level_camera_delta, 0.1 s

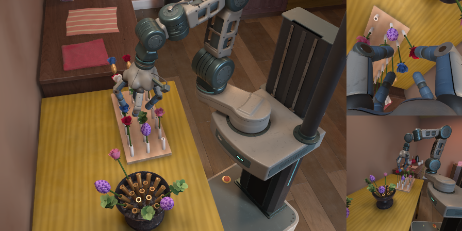R -119 785 827, -22 97 -3, -97 -22 -5, 62, tips 0 -41 158, 40 0 158, 0 40 157, -40 0 158. Base. Camera 1847, 0 71 70, 100 0 0

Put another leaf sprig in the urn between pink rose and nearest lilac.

R512511542505519504499t500500500i500500500m500500500r500500500
